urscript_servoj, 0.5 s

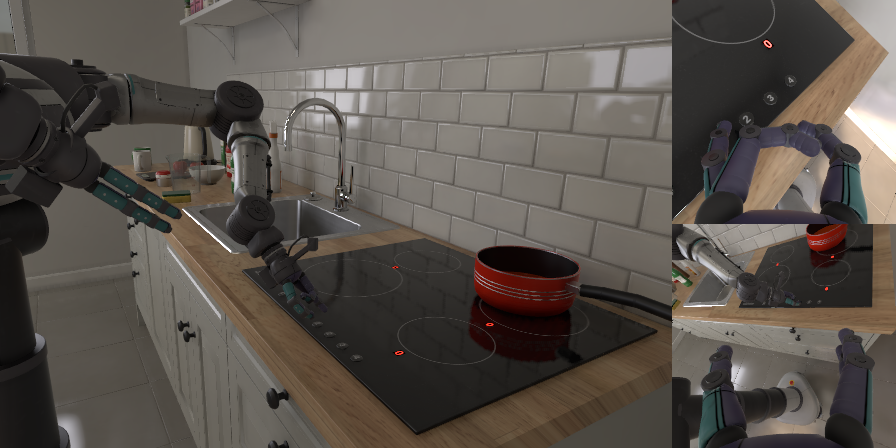R joints 143 49 29 130 7 -16 22, 297 -66 1192, 20 82 -54, 86 -41 -30, 83, tips 0 -50 96, 8 49 97, -8 49 97. L joints 89 48 45 107 6 36 27, 392 185 969, 66 -18 -73, -9 -98 17, 23, tips 0 16 92, 8 14 64, -8 -49 97. Torso joints 491. Camera 589 -445 1286, -24 93 -26, 97 26 1
servoj([2.4984, 0.8534, 0.5006, 2.2609, 0.1150, -0.2763, 0.3757]) # right
rq_move(0) # right
set_thumb([0.000, -0.050, 0.096]) # right
set_index([0.008, 0.049, 0.097]) # right
set_middle([-0.008, 0.049, 0.097]) # right
servoj([1.5492, 0.8359, 0.7867, 1.8698, 0.1066, 0.6279, 0.4766]) # left
rq_move(185) # left
set_thumb([0.000, 0.016, 0.092]) # left
set_index([0.008, 0.014, 0.064]) # left
set_middle([-0.008, -0.049, 0.097]) # left
set_torso([0.491])

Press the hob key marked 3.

servoj([1.4502, 0.5542, 0.8469, 1.5680, 0.2387, 0.6162, 0.5285]) # left
set_index([0.008, 0.014, 0.065]) # left
